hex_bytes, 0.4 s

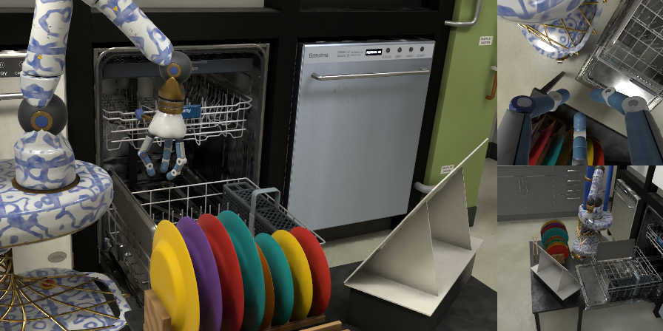R -170 580 1443, -10 99 -4, 89 11 45, 34, tips 0 -25 146, 22 12 146, -22 12 146. Base. Camera 1264, 2 36 93, 100 -6 0

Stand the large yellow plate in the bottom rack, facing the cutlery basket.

3C06446D1800800800C25800800800800800800800800800800800800
